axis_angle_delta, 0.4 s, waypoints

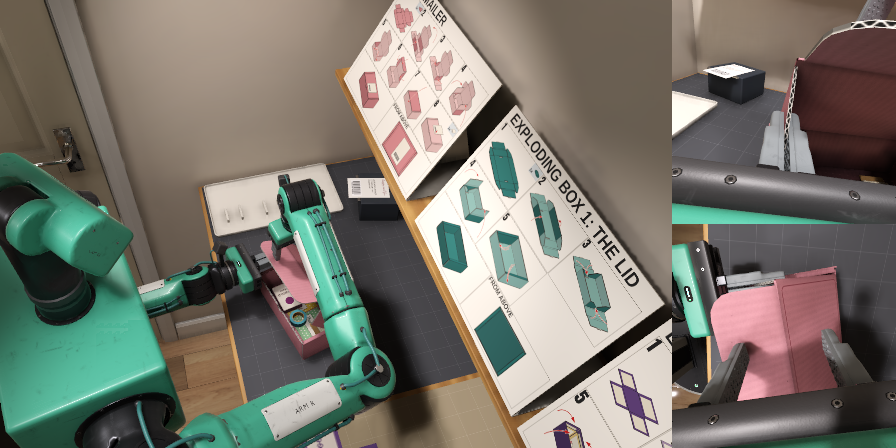R 493 212 226, 0 21 -98, 100 6 1, 70. L 488 276 131, 100 2 -2, 2 -100 -3, 2. Base. Camera 141 -590 1335, 32 56 -76, 89 -46 4

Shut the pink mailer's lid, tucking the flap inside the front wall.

right position: -0.7 0.0 -4.5; rotation: 0.04 -1.00 0.01 8.4; gripper: 7.0
left position: 0.1 0.1 0.1; rotation: -0.32 0.87 0.38 0.5; gripper: 0.0
base: 0.0 0.0 0.0
